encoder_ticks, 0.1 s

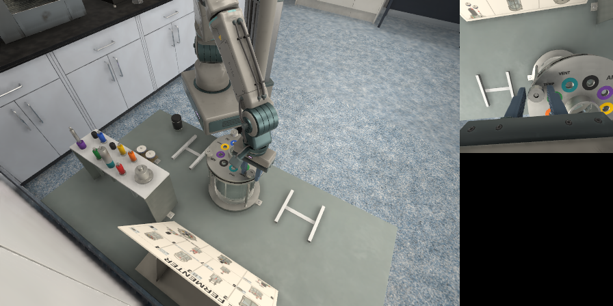R joints -66 35 24 105 -19 43 67, 110 498 239, 0 0 -100, 55 -83 0, 37. Torso joints 590. Base. Camera 342 852 840, -26 -58 -77, -93 38 3
1296,2447,2318,3247,1827,2542,2805,37,590,0,0,2048

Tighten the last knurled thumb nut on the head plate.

1353,2466,2396,3244,1762,2559,2534,37,590,0,0,2048
